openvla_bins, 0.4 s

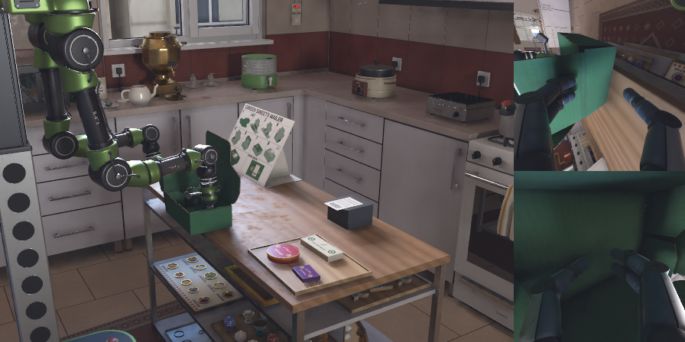R -193 148 2092, -22 66 72, -43 -73 54, 30, tips 0 -24 146, 12 23 146, -12 23 147. L -326 60 2228, 53 68 -51, -23 69 68, 69, tips 0 44 146, 12 -42 147, -12 -43 147. Base. Camera 1631, 0 -95 -32

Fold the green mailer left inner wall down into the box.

128 128 128 128 128 128 111 128 128 128 128 128 128 128 128 128 148 119 107 181 130 143 143 128 128 128 128 127 128 128 128 128 128 128 128
